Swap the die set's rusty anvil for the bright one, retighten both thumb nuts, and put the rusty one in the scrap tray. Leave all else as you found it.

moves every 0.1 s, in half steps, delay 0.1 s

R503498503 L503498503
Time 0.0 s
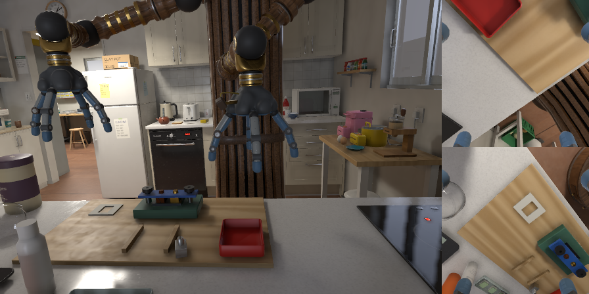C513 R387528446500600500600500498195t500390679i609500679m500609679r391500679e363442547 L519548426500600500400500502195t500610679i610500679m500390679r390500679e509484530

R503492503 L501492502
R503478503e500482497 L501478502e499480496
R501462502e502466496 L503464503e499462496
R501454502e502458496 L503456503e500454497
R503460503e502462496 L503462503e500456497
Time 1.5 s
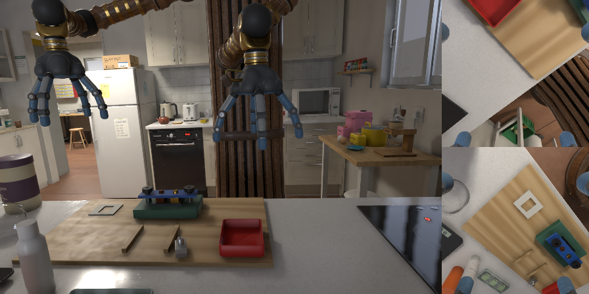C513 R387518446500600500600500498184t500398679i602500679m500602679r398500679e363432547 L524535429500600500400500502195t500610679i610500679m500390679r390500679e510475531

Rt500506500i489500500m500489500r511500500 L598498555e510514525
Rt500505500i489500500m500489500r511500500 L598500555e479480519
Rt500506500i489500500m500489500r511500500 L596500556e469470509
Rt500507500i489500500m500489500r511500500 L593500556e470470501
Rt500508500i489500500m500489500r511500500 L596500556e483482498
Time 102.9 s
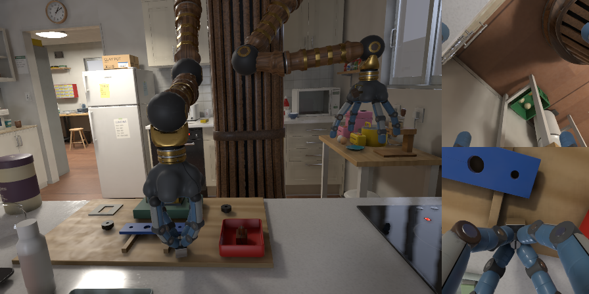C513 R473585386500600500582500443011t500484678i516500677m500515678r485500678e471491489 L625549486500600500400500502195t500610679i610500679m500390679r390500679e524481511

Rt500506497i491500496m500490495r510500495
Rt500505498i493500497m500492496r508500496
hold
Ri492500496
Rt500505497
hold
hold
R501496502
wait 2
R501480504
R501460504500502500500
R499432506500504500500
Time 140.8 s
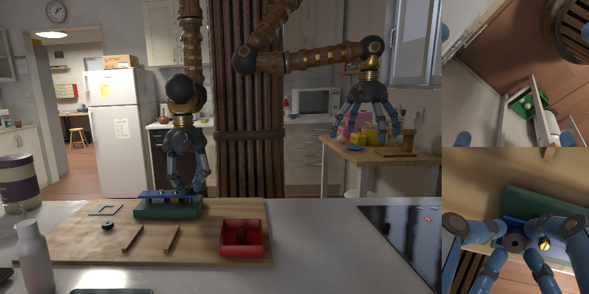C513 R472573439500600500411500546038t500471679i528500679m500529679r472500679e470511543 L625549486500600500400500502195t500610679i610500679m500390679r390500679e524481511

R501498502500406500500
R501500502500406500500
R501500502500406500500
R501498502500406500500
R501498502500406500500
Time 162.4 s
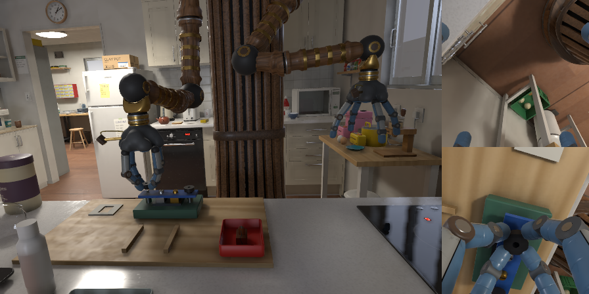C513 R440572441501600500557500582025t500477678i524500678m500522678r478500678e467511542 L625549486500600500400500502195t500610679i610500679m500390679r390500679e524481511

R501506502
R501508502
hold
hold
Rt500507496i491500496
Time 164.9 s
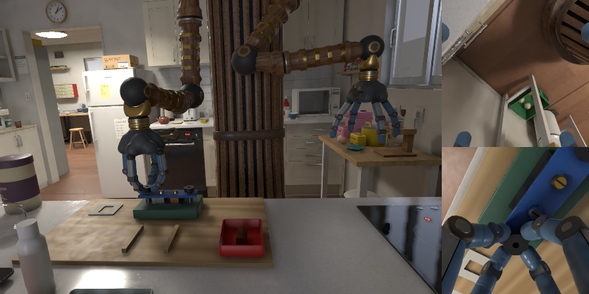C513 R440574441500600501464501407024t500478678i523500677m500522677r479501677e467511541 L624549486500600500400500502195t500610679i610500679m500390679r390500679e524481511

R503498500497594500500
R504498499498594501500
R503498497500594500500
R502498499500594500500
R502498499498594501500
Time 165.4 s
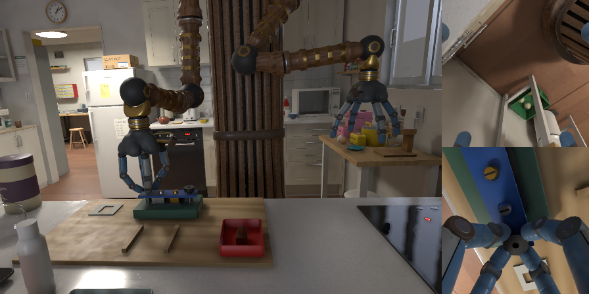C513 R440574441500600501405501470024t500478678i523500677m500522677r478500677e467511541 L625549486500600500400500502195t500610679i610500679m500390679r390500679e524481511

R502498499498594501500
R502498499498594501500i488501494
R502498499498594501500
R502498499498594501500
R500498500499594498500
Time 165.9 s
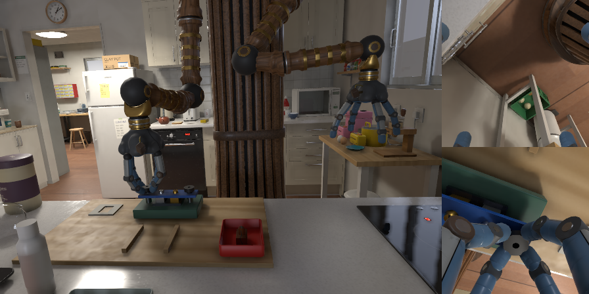C513 R440574441500600501417500556024t500478677i523500677m500522678r478500677e467511541 L625549486500600500400500502195t500610679i610500679m500390679r390500679e524481511

R500498500499594498500t500506497i493501497m500491496r508499496
R500498500498594501500t500501500i499500500m500499500r501500500
R500498500500582503500t500499500i501500500m500501500r499500500
R501498502500546500500t500498500i501500500r499499500
R501498502500514500500t500498499i502500499m500501499r498499499
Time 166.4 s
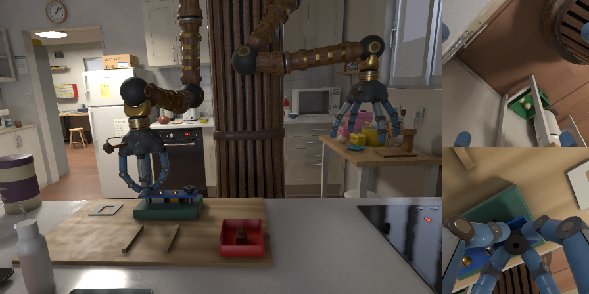C513 R440574441500600500485500599028t500477678i524500678m500524678r477501678e467511542 L625549486500600500400500502195t500610679i610500679m500390679r390500679e524481511

Rt500497500i503500500m499502500r498499500
R501498502i502500500m499502500r497500500
R501498502500488500500i501500500r498500500
R501496502500452500500t500498500i501500500m500502500r498500500
R503494503500420500500t500498501i502500501r498500501
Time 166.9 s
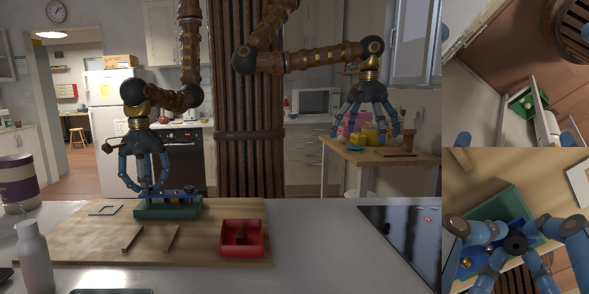C513 R440574441500600500478500598033t500474678i527500677m499526678r474500678e467511541 L625549486500600500400500502195t500610679i610500679m500390679r390500679e524481511

R503494503500406500500t500498501m501502501r498500501
R501496502500404500500t500498501r498500501
R501498502500406500500
R501498502499406498500m500501500
R501498502499406498500i501500500r499500500
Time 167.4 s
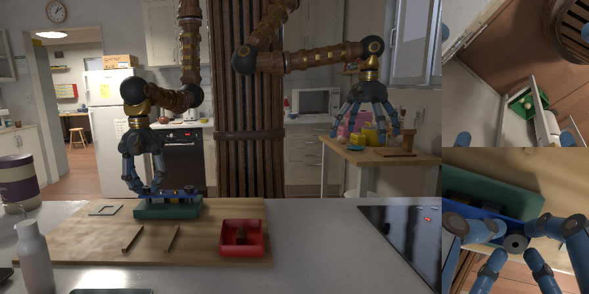C513 R440573441500600501411500545038t500471679i528500678m500529679r472500679e467511541 L625549486500600500400500502195t500610679i610500679m500390679r390500679e524481511

R500498503500406500500
R503498503500406500500
R501498502500406500500
R501498502500406500500
R501498502500406500500
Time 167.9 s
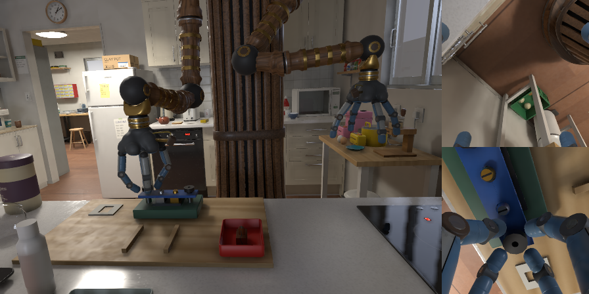C513 R440573441500600500410500457039t500471679i529500678m500529679r471500679e467511541 L625549486500600500400500502195t500610679i610500679m500390679r390500679e524481511

R501498502500406500500
R501498502498406501500
R503498503500406500500
R503500503500406500500
R501500502500406500500
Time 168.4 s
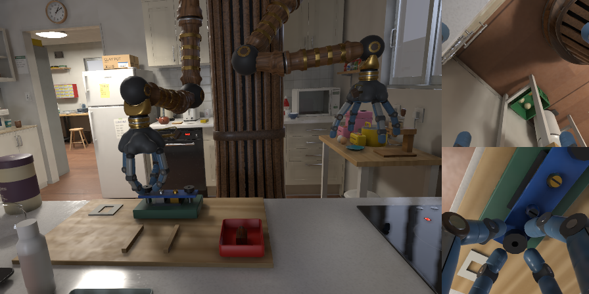C513 R440573441500600500478500403039t500471679i529500678m500529679r471500679e467511542 L625549486500600500400500502195t500610679i610500679m500390679r390500679e524481511

R501498502500408500500
R501496502500408500500
R503498503500406500500
R501498504498406501500
R500498503498406501500
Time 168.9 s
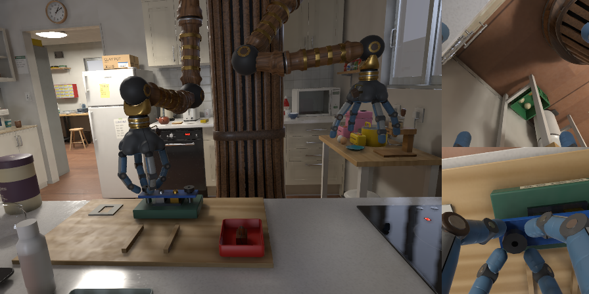C513 R440573441500600500562500422039t500471679i529500678m500529679r471500679e467511542 L625549486500600500400500502195t500610679i610500679m500390679r390500679e524481511

R501498502500406500500
R503498503500406500500
R501498502500406500500
R501498502498406501500
R501498502498406501500
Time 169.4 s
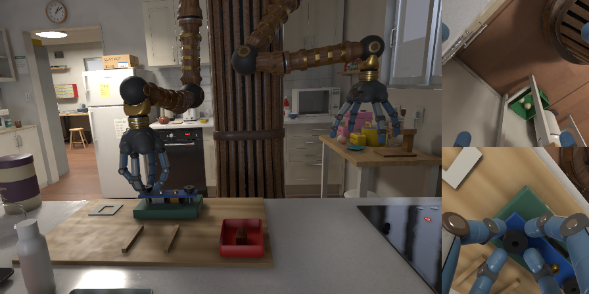C513 R440573441500600500600500501039t500471679i529500678m500529679r471500679e467511542 L625549486500600500400500502195t500610679i610500679m500390679r390500679e524481511

R503498503500406500500t500501500m500499500
R503500503501406502500t500505500i496500500m500495500r505500500
R501500502498406501500
R501500502500424500500t500505500i496500500m500495500r505500500
R501498502500462500500t500503500i496500500m500496500r504500500
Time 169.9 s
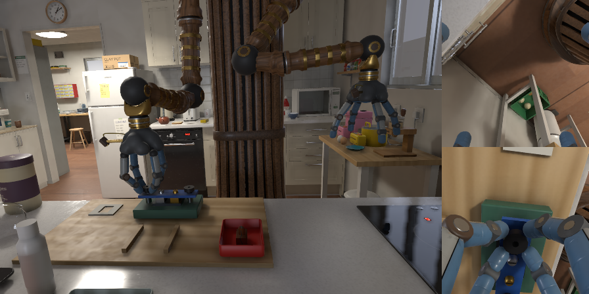C513 R440574441500600500563500578030t500475679i526500679m500525679r475500679e467511542 L625549486500600500400500502195t500610679i610500679m500390679r390500679e524481511

R503498503t500501499i499500499m500498499r502500499
Rt500505497i493500497m500492496r507500496
Rt500509495i489500494m500487493r512500493
R501498502500518500500t500508496i490500495m500489494r511500494
R501496502500556500500r510500495
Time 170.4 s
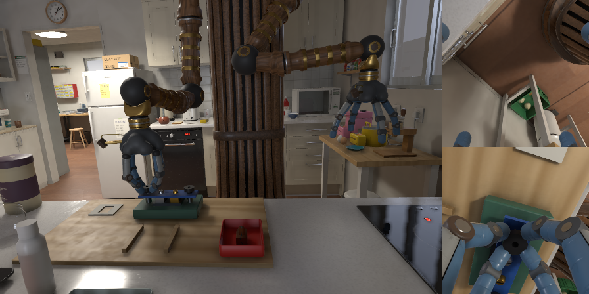C513 R440574441500600500556500583025t500477678i523500677m500522678r478500678e467511542 L625549486500600500400500502195t500610679i610500679m500390679r390500679e524481511

R501496502500584500500t500508496i490500495m499489494r511500495
R501496502500594500500t500510495i488500494m499487493r513499494
R501496502500594500500t500511494i486500492m499485492r515499492
R503496503500594500500
R503496503500594500500i486501493
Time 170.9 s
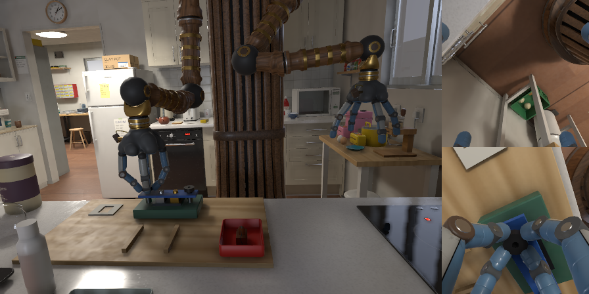C513 R440574441500600500599500517024t500478678i522500677m501522678r478501678e467511542 L625549486500600500400500502195t500610679i610500679m500390679r390500679e524481511

R503496503500594500500i487501493
R503496503500594500500
R503496503500594500500
R503496503500594500500
R503496503500594500500
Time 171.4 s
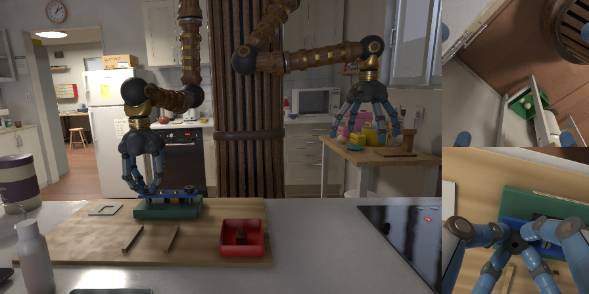C513 R440574441500600500574500433024t500478678i522500677m501522678r478501678e467511542 L624549486500600500400500502195t500610679i610500679m500390679r390500679e524481511

R503496503500594500500
R503496503500594500500
R503496503502594499500
R503496503502594499500t500510495m498485492r514498493
R503496503500594500500
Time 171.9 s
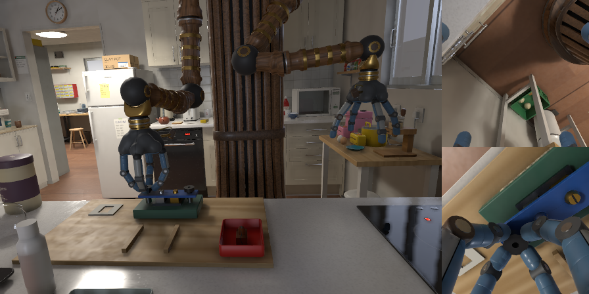C513 R440574441500600500493500400024t500478678i522500677m501522678r478501678e467511542 L624549486500600500400500502195t500610679i610500679m500390679r390500679e524481511

R503496503500594500500
R503496503500594500500
R503496503500592500500
R503496503500592500500
R503496503500594500500
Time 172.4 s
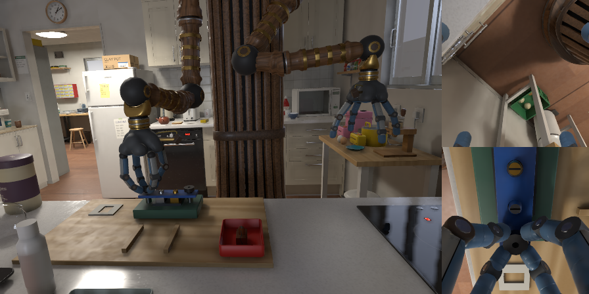C513 R440574441500600501418500443024t500478678i522500677m500522678r478500678e467511542 L624549486500600500400500502195t500610679i610500679m500390679r390500679e524481511

R503496503500594500500
R503496503498594501500
R503496503498594501500
R501496502500594500500
R501496502500594500500
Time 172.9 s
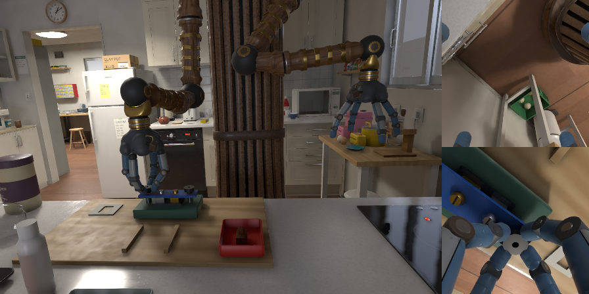C513 R440574441500600500404500529024t500478678i522500677m501522678r478500678e467511542 L625549486500600500400500502195t500610679i610500679m500390679r390500679e524481511

R501496502500594500500
R501496502498594501500t500509495i488500494m498488493r512498493
R501496502498594501500t500504499i495500498m499495498r505499498
R501496502500594500500t500499500i501500500m500501500r499500500
R501496502500570500500t500499500i501500500m500501500
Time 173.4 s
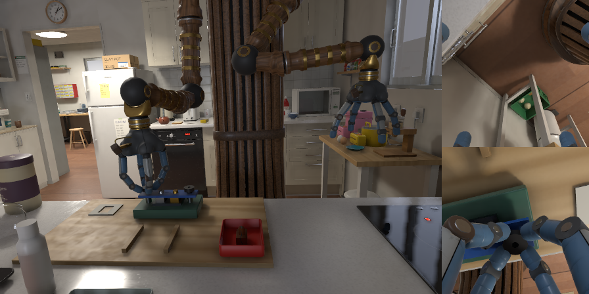C513 R440574441500600500463500593026t500477679i523500677m500522678r477500678e467511542 L625549486500600500400500502195t500610679i610500679m500390679r390500679e524481511

R501498502500530500500t500498500i502500500m500502500r499500500
Ri502500500m500502500r498500500
Rt500497500i503500500m500503500r497500500
Ri501500500
Rt500498500i501500500m500503500r497500500
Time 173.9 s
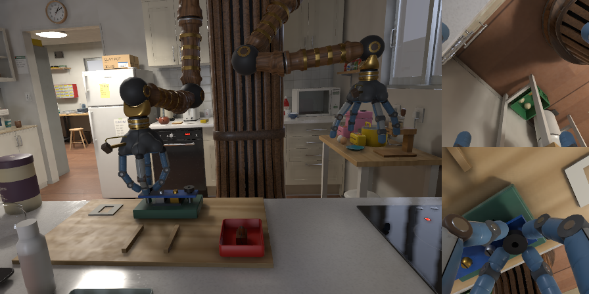C513 R440574441500600500485500599032t500474679i526500677m501526678r474501678e467511542 L625549486500600500400500502195t500610679i610500679m500390679r390500679e524481511

R503496503500476500500t500498500i502500501
R503494503500436500500
R501494502498412501500i502500501m499502500r499499500
R501496502498406501500i502500501m499501501r499499501
R503498503500406500500
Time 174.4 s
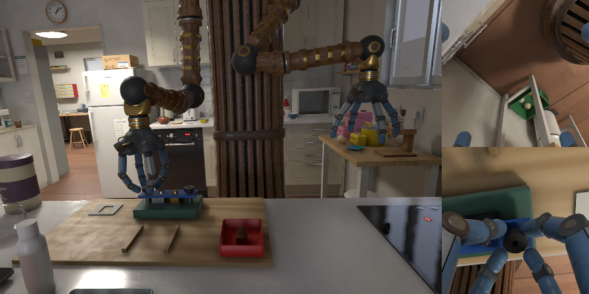C513 R440573441500600500439500580038t500471679i528500678m500529678r472500678e467511542 L625549486500600500400500502195t500610679i610500679m500390679r390500679e524481511

R501500502502406499500
R501500502500406500500
R501498502500408500500
R501498502500408500500
R501498502500406500500
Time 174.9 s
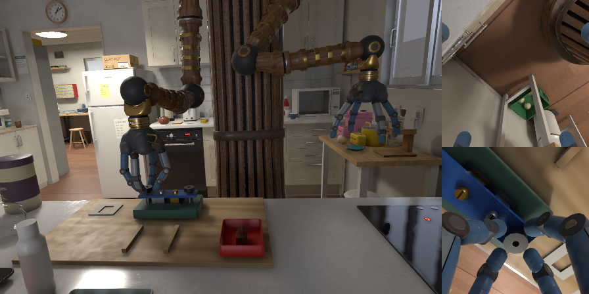C513 R440573441500600500400500502038t500471679i529500679m500529679r471500679e467511542 L625549486500600500400500502195t500610679i610500679m500390679r390500679e524481511

R501498502500406500500
R501498502500406500500
R501498502500406500500
R503498503500406500500
R503498503500408500500
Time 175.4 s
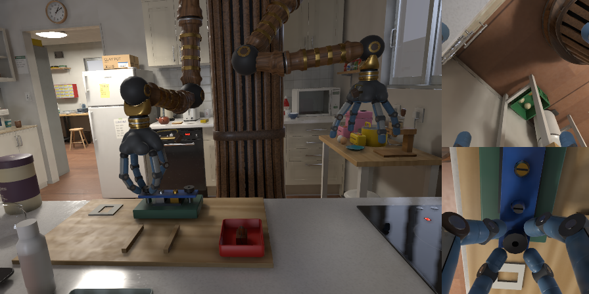C513 R440573441500600500437500423038t500471679i529500679m500529679r471500679e467511542 L625549486500600500400500502195t500610679i610500679m500390679r390500679e524481511

R501498502500408500500
R501498502500406500500
R501498502500406500500
R501498502500406500500
R501498502500406500500
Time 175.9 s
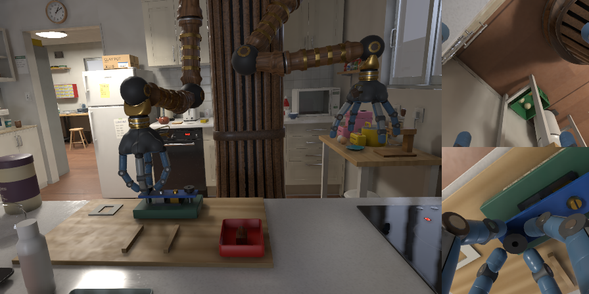C513 R440573441500600500521500402038t500471679i529500679m500529679r471500679e467511542 L625549486500600500400500502195t500610679i610500679m500390679r390500679e524481511

R501498502498406501500
R501498502498406501500
R503498503500408500500
R503498503501408502500
R501498502500406500500
